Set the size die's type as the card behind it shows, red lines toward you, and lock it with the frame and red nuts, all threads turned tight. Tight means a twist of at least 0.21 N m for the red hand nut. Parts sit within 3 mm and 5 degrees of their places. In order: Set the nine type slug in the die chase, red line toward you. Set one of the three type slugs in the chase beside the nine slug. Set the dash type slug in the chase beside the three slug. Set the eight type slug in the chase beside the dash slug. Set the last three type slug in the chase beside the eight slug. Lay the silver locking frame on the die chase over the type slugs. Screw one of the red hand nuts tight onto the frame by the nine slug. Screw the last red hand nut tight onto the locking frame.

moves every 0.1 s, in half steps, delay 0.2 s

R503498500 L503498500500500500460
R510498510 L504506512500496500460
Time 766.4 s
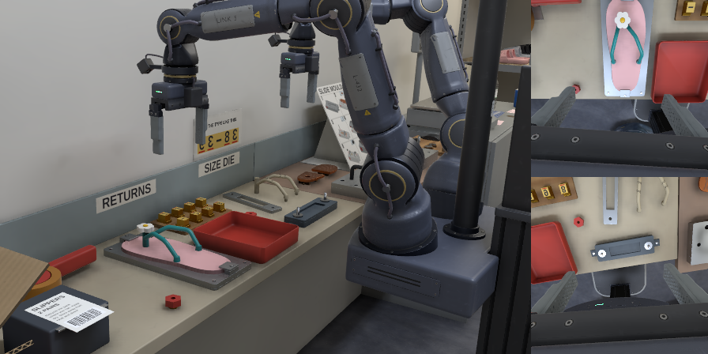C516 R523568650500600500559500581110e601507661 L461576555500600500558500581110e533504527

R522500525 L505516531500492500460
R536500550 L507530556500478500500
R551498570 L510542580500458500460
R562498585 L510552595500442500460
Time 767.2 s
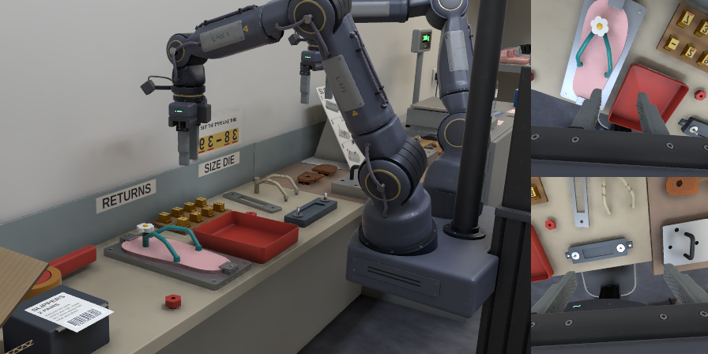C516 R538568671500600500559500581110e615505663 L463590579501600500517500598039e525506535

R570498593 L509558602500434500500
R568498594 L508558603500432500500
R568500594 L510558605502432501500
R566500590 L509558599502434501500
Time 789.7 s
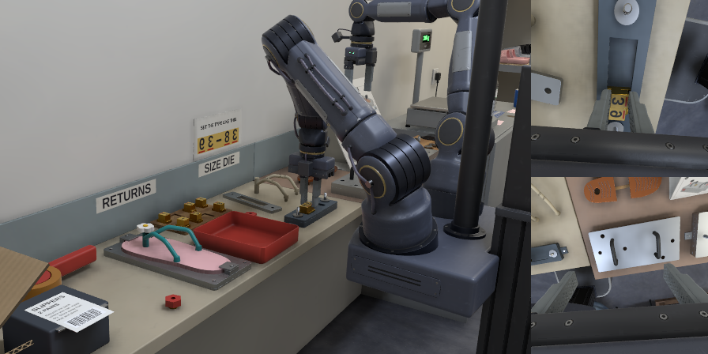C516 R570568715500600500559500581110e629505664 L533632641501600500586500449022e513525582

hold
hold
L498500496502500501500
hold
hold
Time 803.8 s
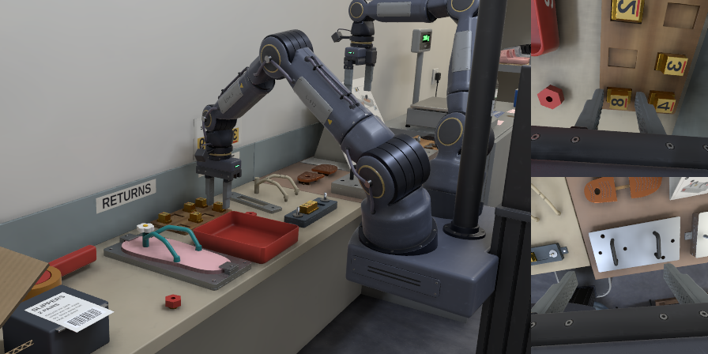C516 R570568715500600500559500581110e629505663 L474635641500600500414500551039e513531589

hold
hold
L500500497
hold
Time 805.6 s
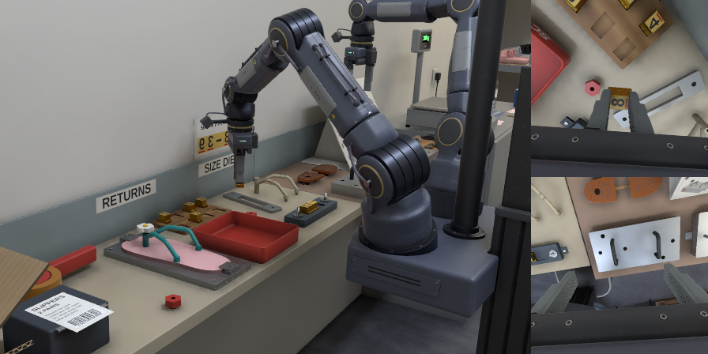C516 R570568715500600500559500581110e629505663 L489617643500600501490499599021e517521580

L568498508500584500500
L569498509500584500500
L572498509500586500500
L570498508500586500500
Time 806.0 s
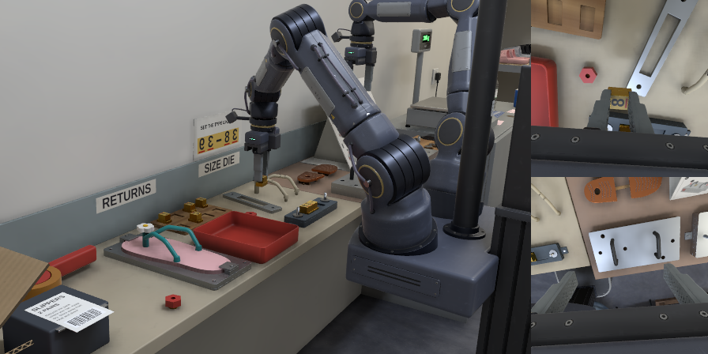C516 R570568715500600500559500581110e629505663 L505617646500600501557500582021e518519578

L569498509500586500500
L569498509500586500500
L570500508498586499500
L570500508500584500500
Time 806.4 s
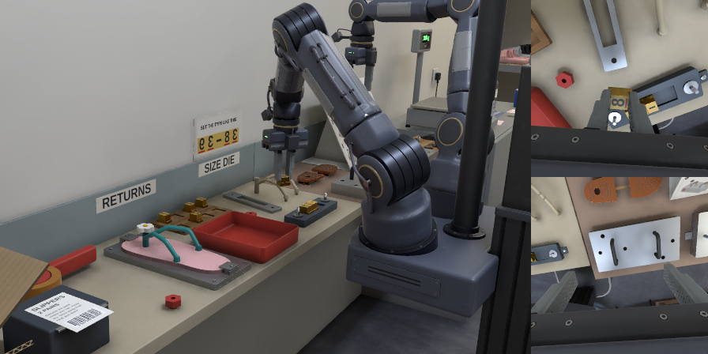C516 R570568715500600500559500581110e629505663 L518617648500600501591500541021e518519579

L568504508500584500500e496514517
L565516509500584500500e493522524
L556530507500578500500
L539538503500556500500
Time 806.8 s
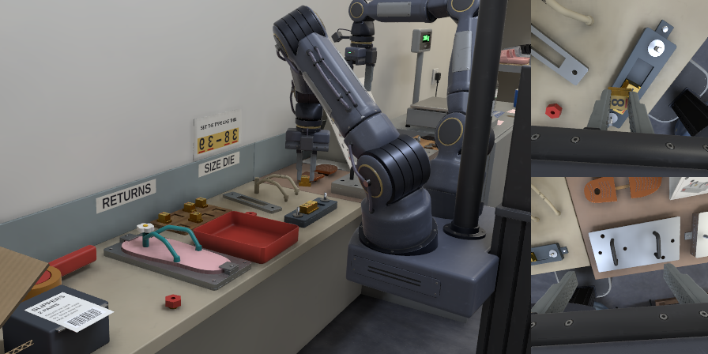C516 R570568715500600500559500581110e629505663 L532617650500600500598500480021e519520582

L519538501500528500500
L507526497
hold
hold
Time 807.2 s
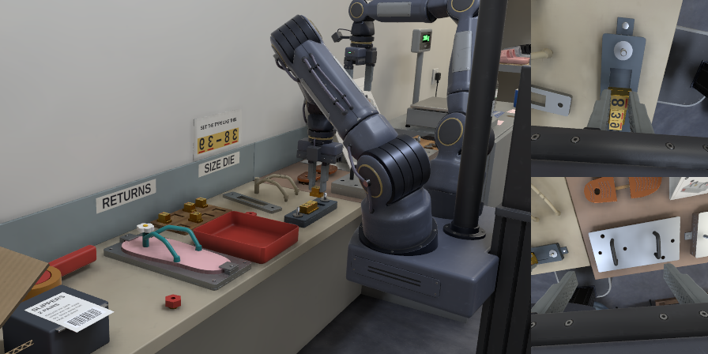C516 R570568715500600500559500581110e629505663 L539625651500600500586500449021e518525588

hold
L500506497501500498500
L498512496
L498516496
L500514497
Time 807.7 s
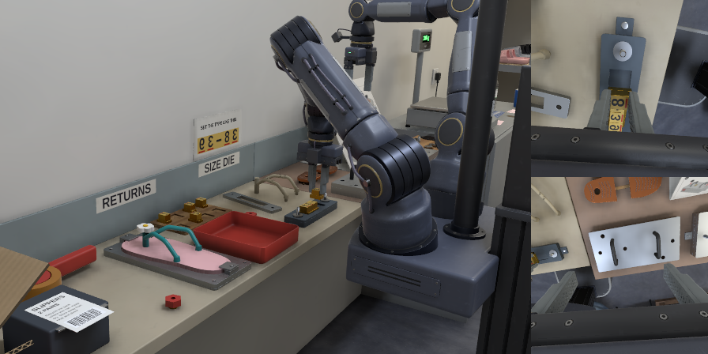C516 R570568715500600500559500581110e629505663 L539626651500600500586500449021e517526588

L500512497
L500512497
L501510496
L499508494
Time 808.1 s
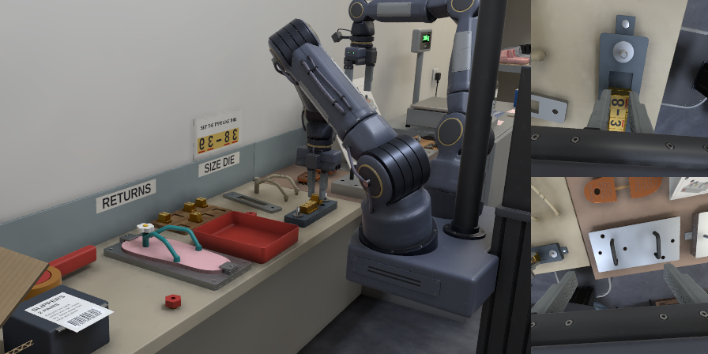C516 R570568715500600500559500581110e629505663 L538630651501600500586500449021e517527589

L499506494
L499504494
L499504494
L500504497
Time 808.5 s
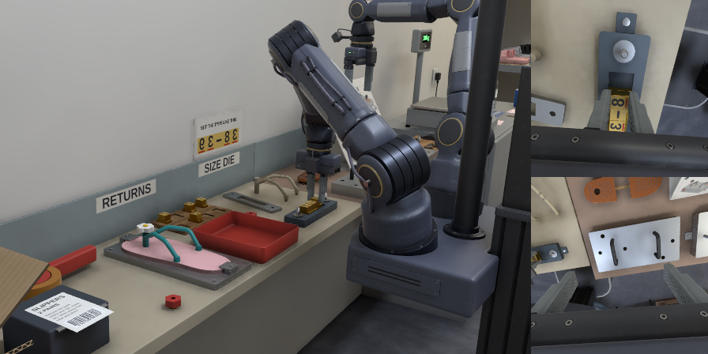C516 R570568715500600500559500581110e629505663 L538632650500600500586500449021e517528590

L500502497
hold
hold
L500498497500500500512
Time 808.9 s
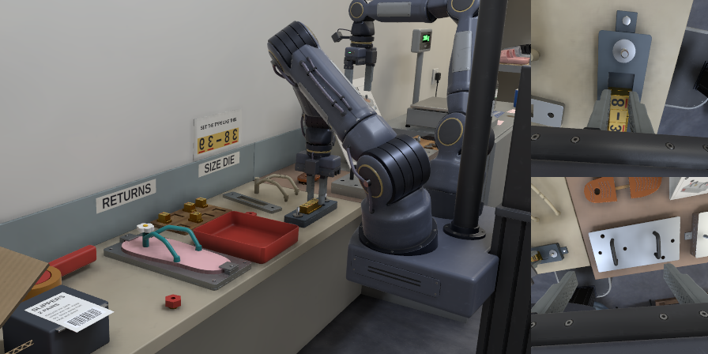C516 R570568715500600500559500581110e629505663 L538633650501600500586500449021e516528590

hold
hold
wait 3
L501486498502500501506
L500462497502498501500
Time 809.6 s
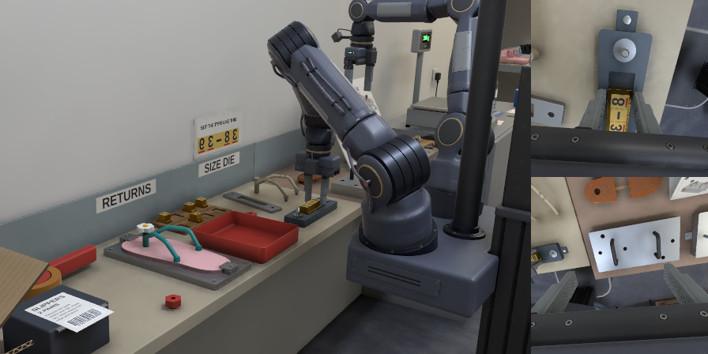C516 R570568715500600500559500581110e629505663 L538633650501600500586500449033e516528590

L487444494498480499500
L464442492498452496500
L443452487497428493500
L430472485499416492500
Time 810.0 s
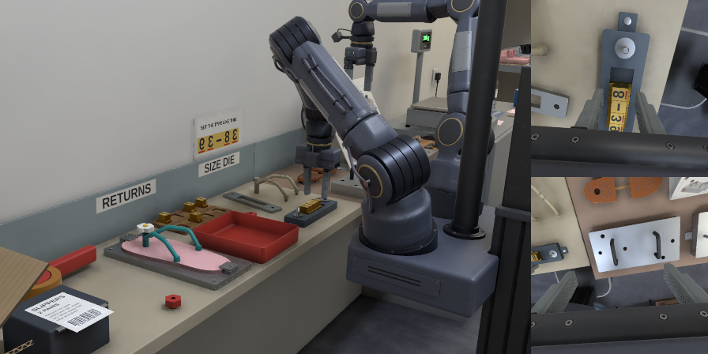C516 R570568715500600500559500581110e629505663 L537627650500600500588500453039e517525587

L425488484500412490500e479498468
L423496485501414491500
L423500485503416492500
L423500488505414493500
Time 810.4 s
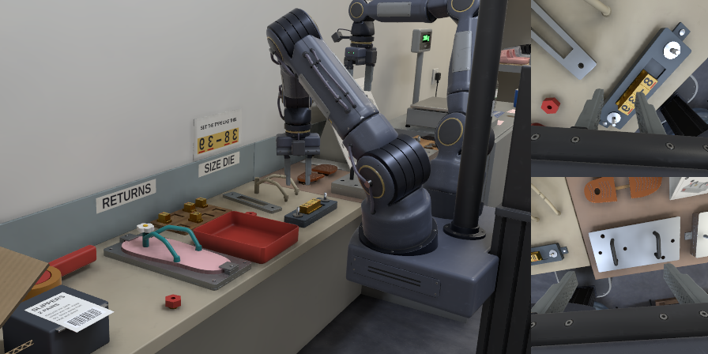C516 R570568715500600500559500581110e629505663 L524620648506600501599494509039e515522579

L423498488505414493500
L423498488506416495500
L420498488506414495500
L419498487508412496500
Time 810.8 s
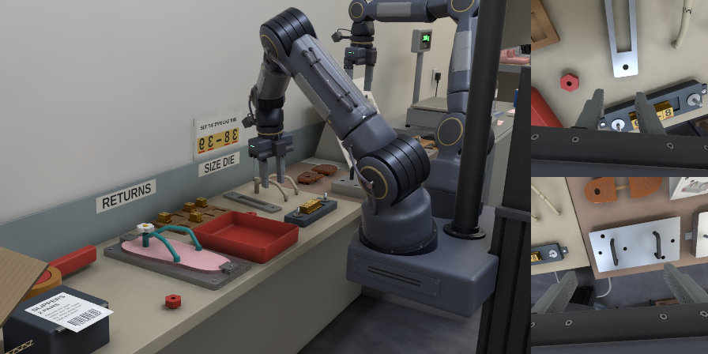C516 R570568715500600500559500581110e629505663 L507620645509599508575488565039e512521574

L419498487508412499500
L419498487507412500500
L418498489507414500500
L416498488509414501500e503500507
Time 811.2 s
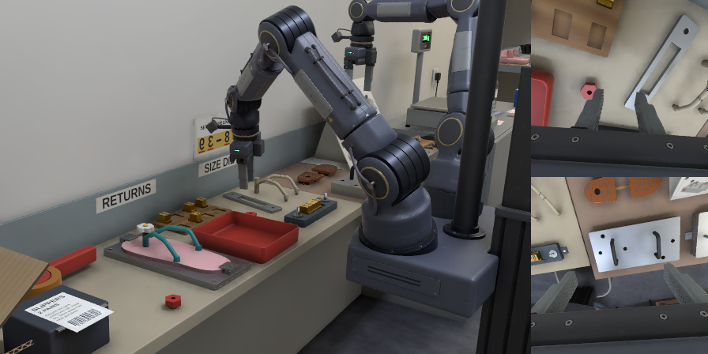C516 R570568715500600500559500581110e629505663 L488620643503598519515481597039e512520571

L418498484508414503500e505502513
L415498482508412506500
L418506484508414506500
L423518485507418505500
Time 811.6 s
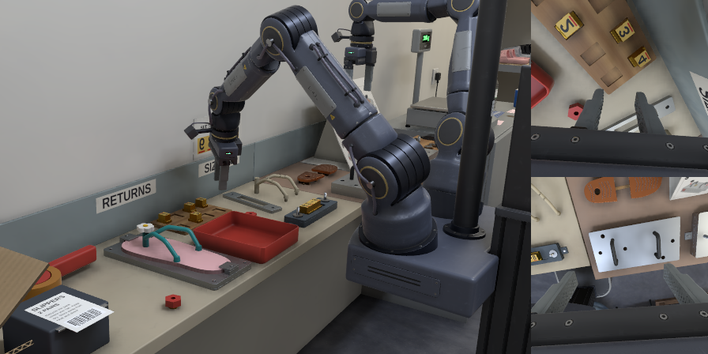C516 R570568715500600500559500581110e629505663 L473620641491597522462477589039e513520572

L437530485504434505500
L465538490502464504500
L489532495500486503500
L498518496
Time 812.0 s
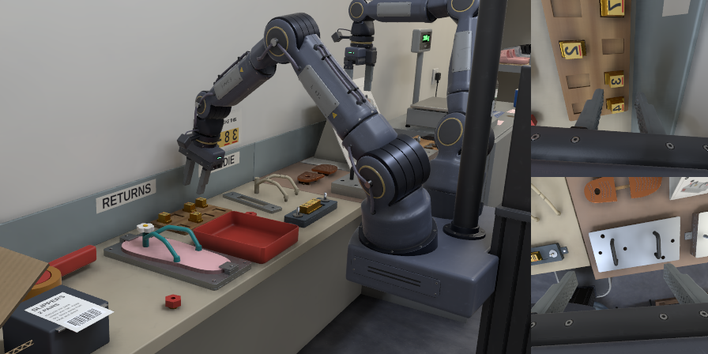C516 R570568715500600500559500581110e629505663 L457623638477596516421471554039e515523581

hold
hold
L501510498500502500500
L501522498
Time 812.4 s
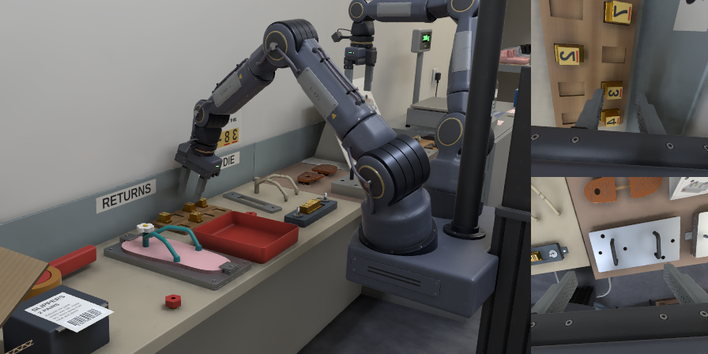C516 R570568715500600500559500581110e629505663 L455628638474596515418470549039e514525584

L501526498
L502524497
L502516497
L501512498
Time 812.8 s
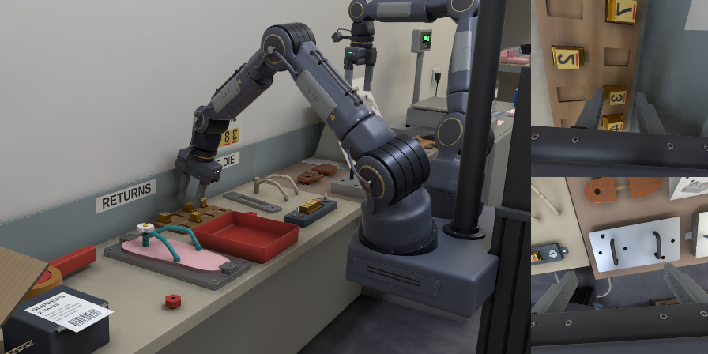C516 R570568715500600500559500581110e629505663 L455632638475596515418471549039e513527585

hold
L501500498
hold
L501498498500500500461
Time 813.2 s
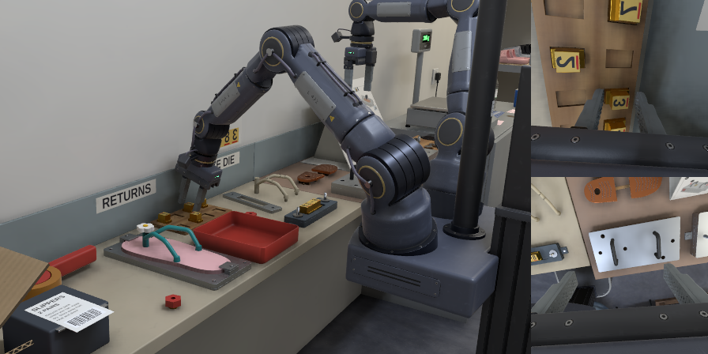C516 R570568715500600500559500581110e629505663 L455634637475596515418470549039e513528586

hold
hold
hold
hold
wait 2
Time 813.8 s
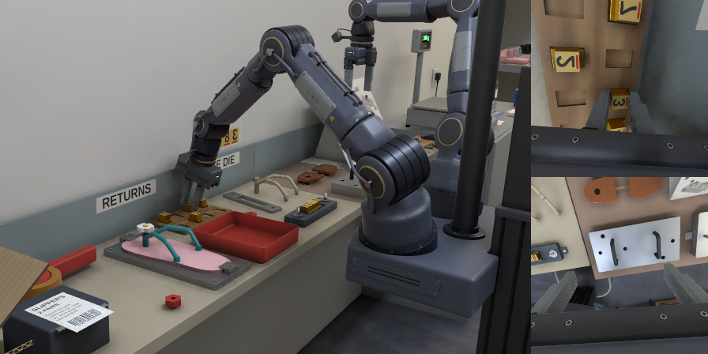C516 R570568715500600500559500581110e629505663 L455634638475596515418471549023e513528586

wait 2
L501496498
L501480498500502500500
L503458500500508500500
L515434503501532498500
L531424507500558497500
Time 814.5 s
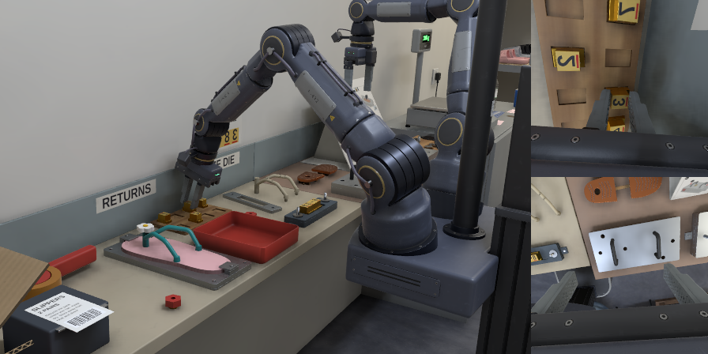C516 R570568715500600500559500581110e629505663 L455632637475596515419471550023e513528585

L554434511498578499500
L572454516497586498500
L584474520497588498500
L591486520497588498500
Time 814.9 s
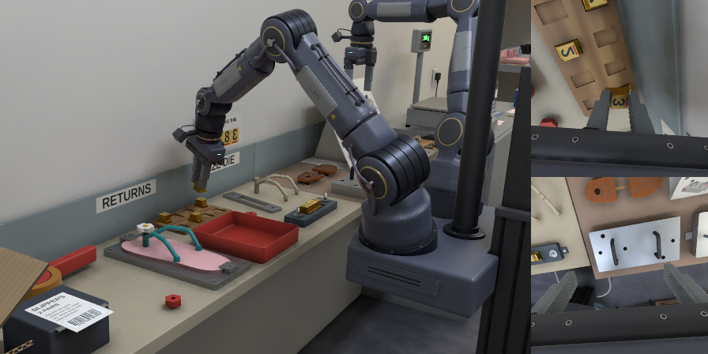C516 R570568715500600500559500581110e629505663 L463619640484596523447472580023e513521575

L594496519496588499500e484506481
L594498519496588499500
L591500517496586499500
L593500517497588500500
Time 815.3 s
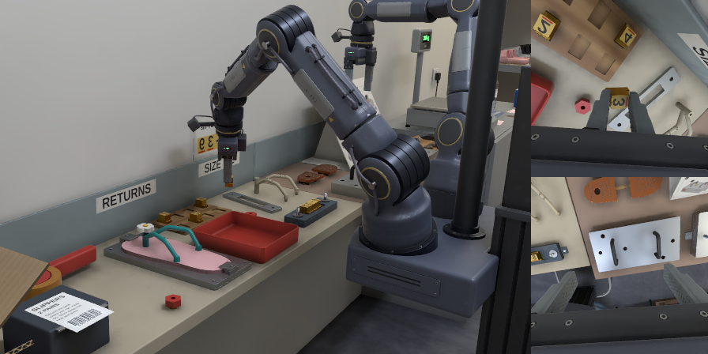C516 R570568715500600500559500581110e629505663 L482616644501597525505475597023e511520568

L592500515496590502500
L592498515496590502500
L587498515498586503500
L587498515498586503500
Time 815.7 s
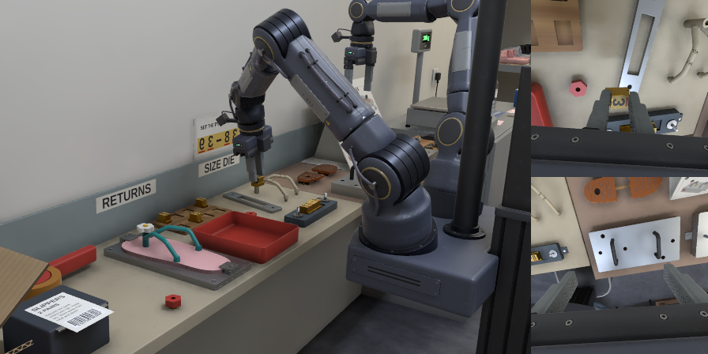C516 R570568715500600500559500581110e629505663 L501617647513598517563479575023e509522570

L586498514498586503500
L589498516498590503500
L587498515499588504500
L587500515500588503500e511520544
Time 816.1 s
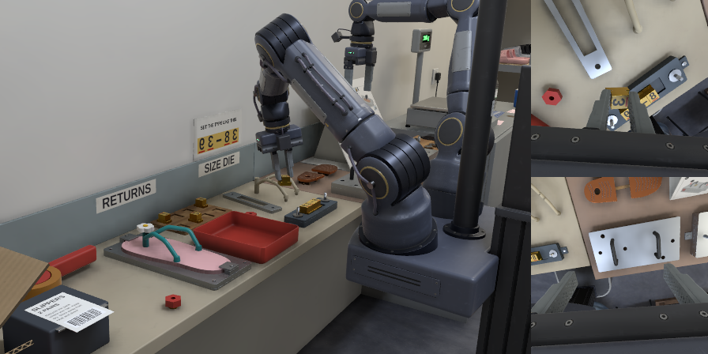C516 R570568715500600500559500581110e629505663 L521617651518598503597482516023e511525579

L583510514502584504500e511524547
L572522512502574504500
L550534508502548501500
L525538503500524500500
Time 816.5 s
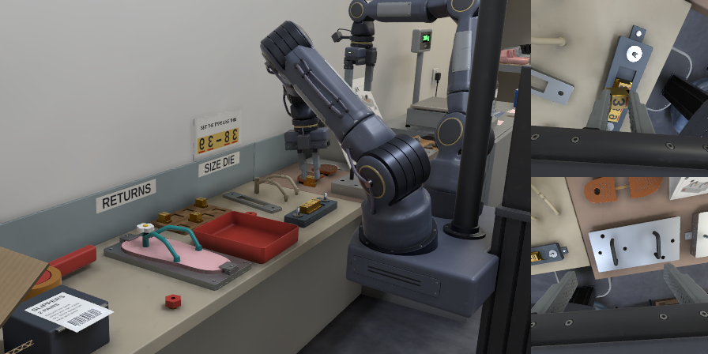C516 R570568715500600500559500581110e629505663 L536618654514599494592485464023e513528586

L506524499
hold
hold
hold
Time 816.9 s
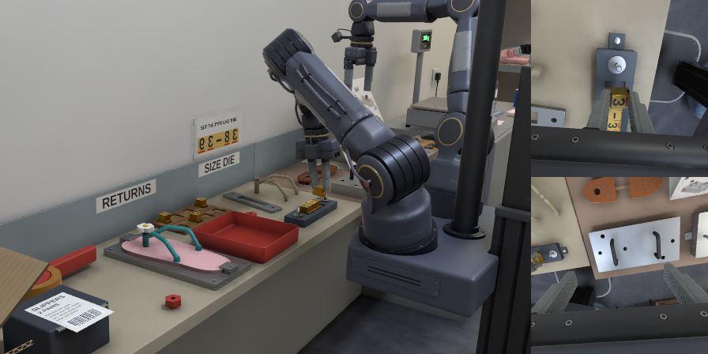C516 R570568715500600500559500581110e629505663 L541624655513599492585485449023e514532592

L501500496494500491500
L499502494490500483500
L498506496493498485500
L500510497497498493500
L502516497
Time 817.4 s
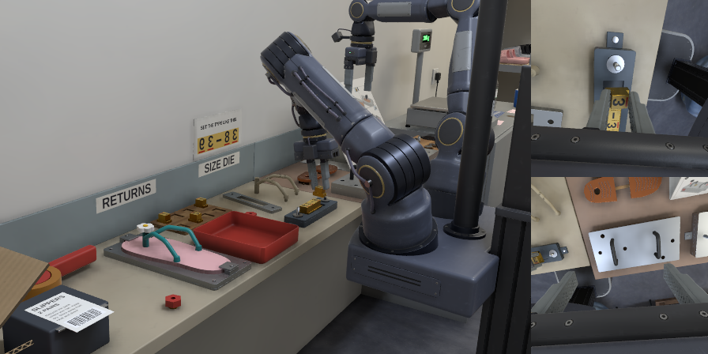C516 R570568715500600500559500581110e629505663 L541625655520597488583477450023e512536593

L501518496
L501516496
L500512497
L500510497
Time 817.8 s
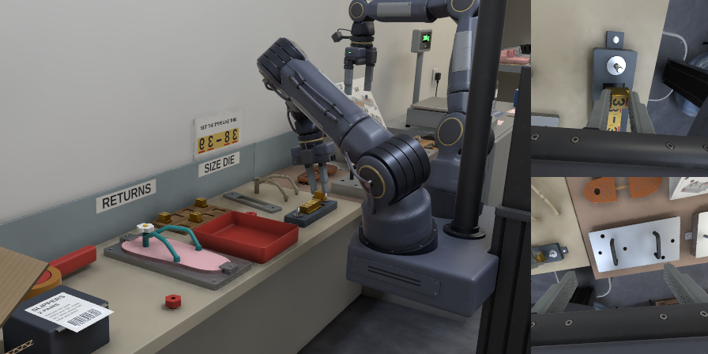C516 R570568715500600500559500581110e629505663 L541629655521597487583475451023e511538594

L500510497
L500508497
L500506497
hold
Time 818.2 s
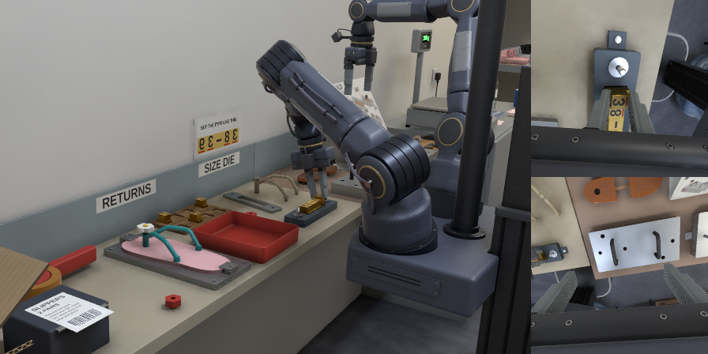C516 R570568715500600500559500581110e629505663 L541631655521597487583475451023e511539594

L501502498500500503500
L501500498508500513500
L500500497516500526500
L500498497518502530500
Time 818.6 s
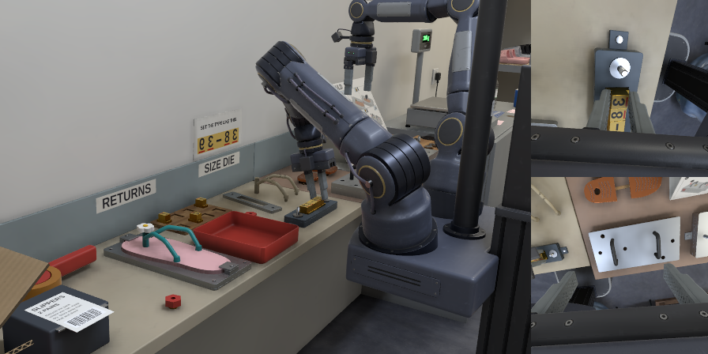C516 R570568715500600500559500581110e629505663 L541632655520597488584477451023e512537594

L500498497515502528500
L500498497509500516500
hold
hold
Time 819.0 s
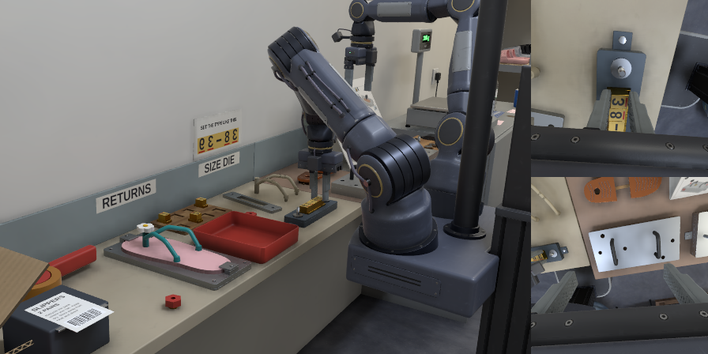C516 R570568715500600500559500581110e629505663 L541632655502600498586497448022e518531594

L500500497500500500512
hold
hold
hold
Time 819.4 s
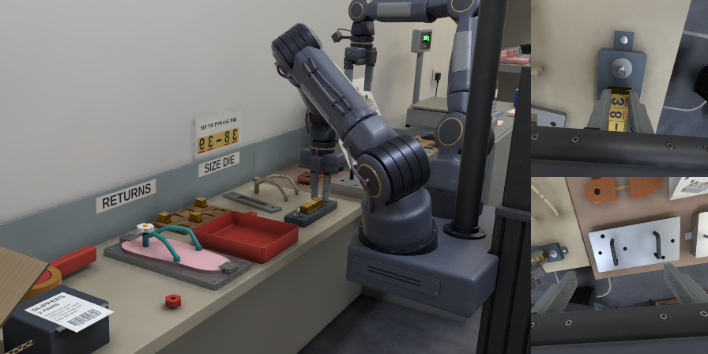C516 R570568715500600500559500581110e629505664 L541632655500600500586500449021e519529593

L501500498
hold
L501494498502500501522
L500476497
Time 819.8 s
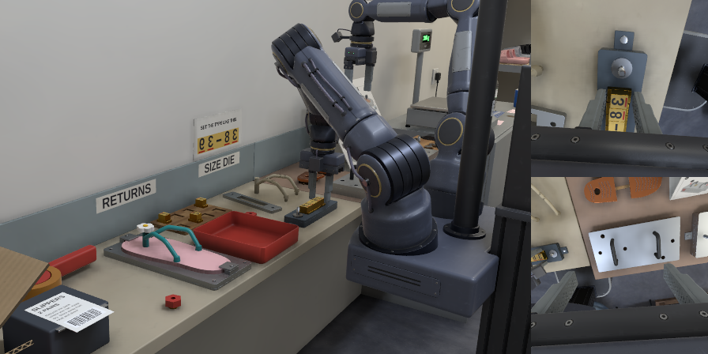C516 R570568715500600500559500581110e629505663 L541632655500600500586500449033e519530594

L494458498500494500500
L472444505500472500500
L446442511500448500500e493486475
L420462517500432500500
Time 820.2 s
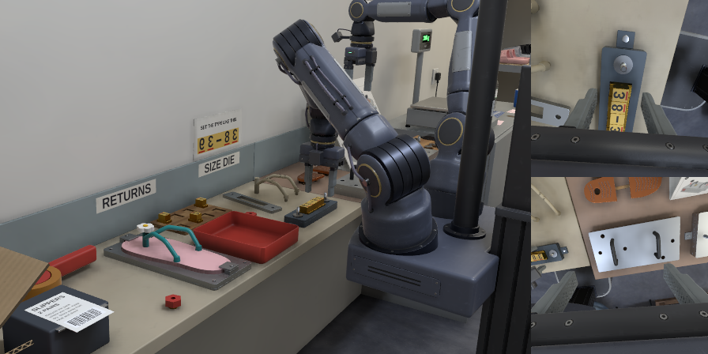C516 R570568715500600500559500581110e629505663 L540627655500600500588500452055e519527592

L400482521500422500500
L395496522500420500500
L395500522500420500500
L400508521500422500500
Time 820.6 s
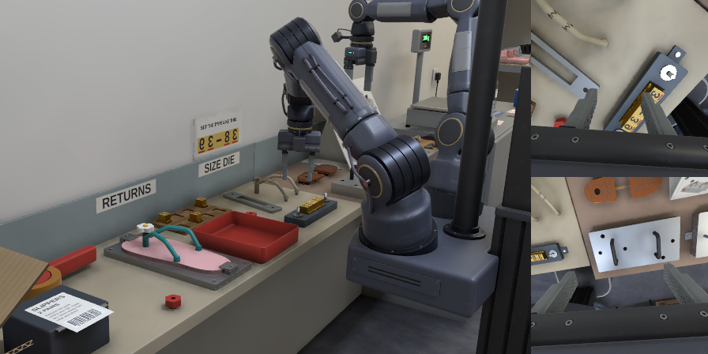C516 R570568715500600500559500581110e629505663 L522620659500600500600500501055e517526589

L403518520502422501500
L420538517502428501500
L438556512502436501500
L467554506502460501500
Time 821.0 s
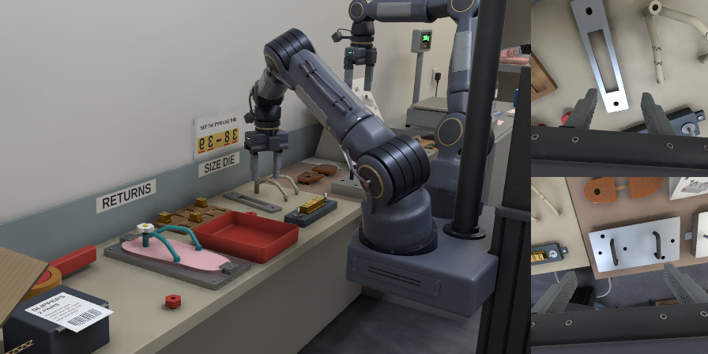C516 R570568715500600500559500581110e629505663 L502623664500600500584500555055e515532592

L487542501502484501500
L501522498500496500500
L502508497500500500500
hold
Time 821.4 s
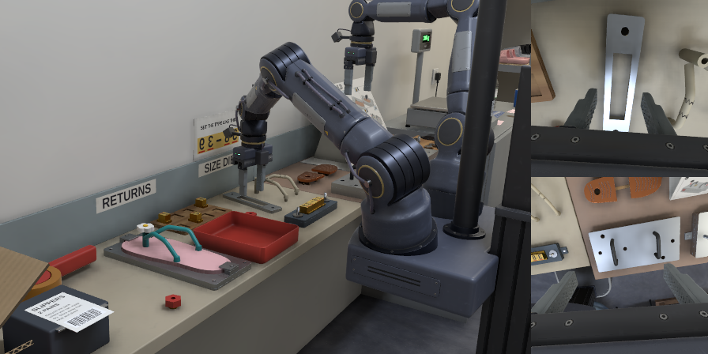C516 R570568715500600500559500581110e629505663 L495633665500600500568500573055e513539597

hold
L501508498
L501520498
L500524497
L500522497
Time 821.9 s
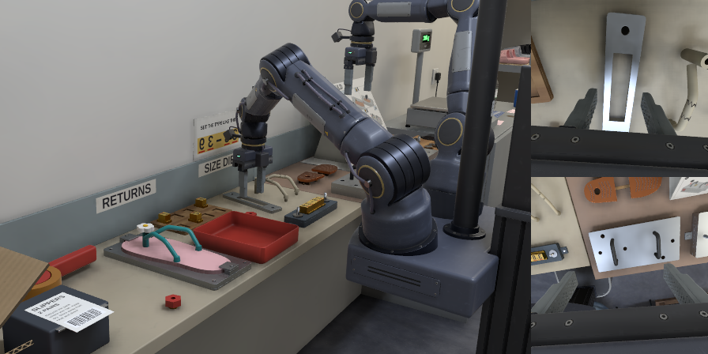C516 R570568715500600500559500581110e629505663 L495634666500600500568500573055e513540597

L500516497
L500510497
hold
hold
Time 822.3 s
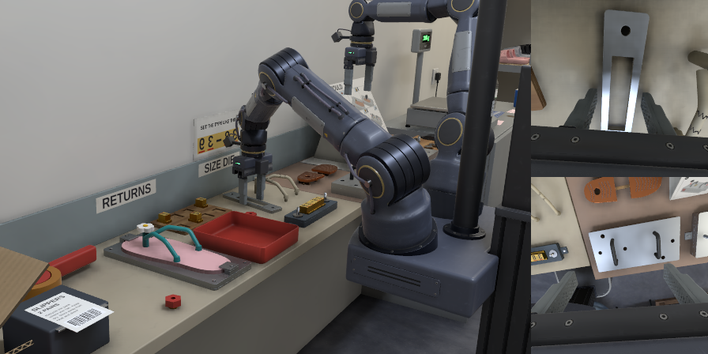C516 R570568715500600500559500581110e629505663 L495639666500600500568500573055e512543598

L501500498500500500460
L501500498500500500460
L501498498500500500460
hold
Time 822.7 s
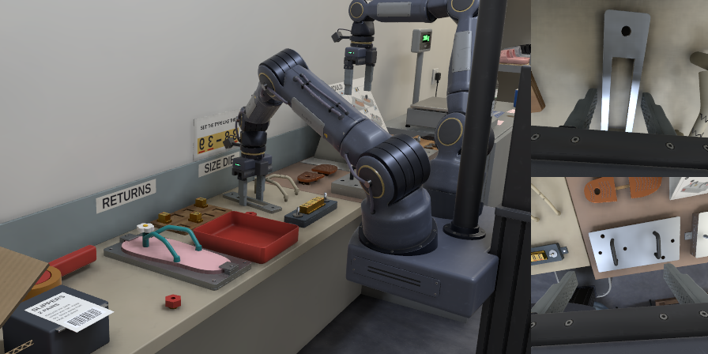C516 R570568715500600500559500581110e629505663 L495640666500600500568500573055e512543599

hold
L500498497502500501460
L500498497502500501490
L500500497500500500490
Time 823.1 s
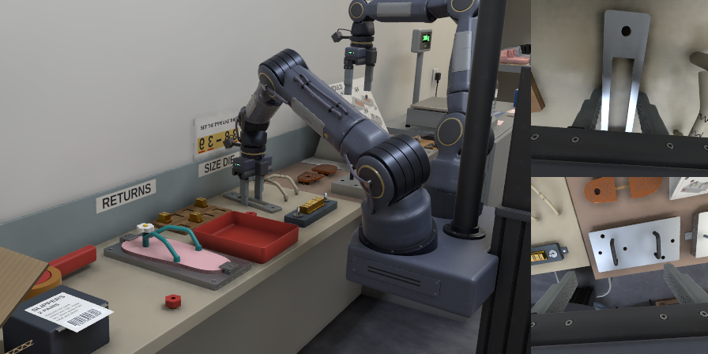C516 R570568715500600500559500581110e629505663 L495640666500600500568500573044e512543599

L500500497500500500490
hold
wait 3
L501482498
L502462497
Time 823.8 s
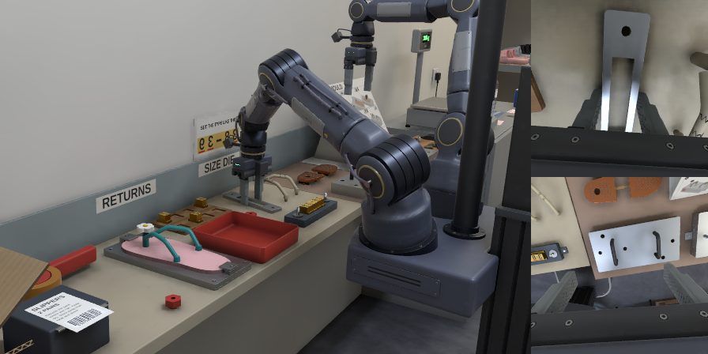C516 R570568715500600500559500581110e629505663 L495640666500600500568500574043e512543599

L504434498502504501500e501472481
L508420496500514500500
L521426488500532500500
L539442479500550500500
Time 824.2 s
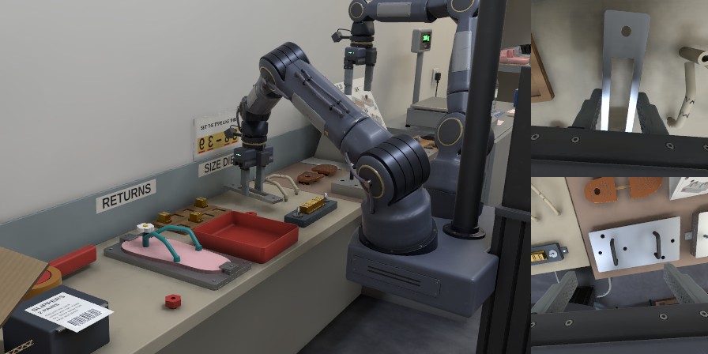C516 R570568715500600500559500581110e629505663 L496630665499600500570500572043e512539596

L555464470500558500500
L565480467500558500500
L568492465498560499500
L568496465498560499500
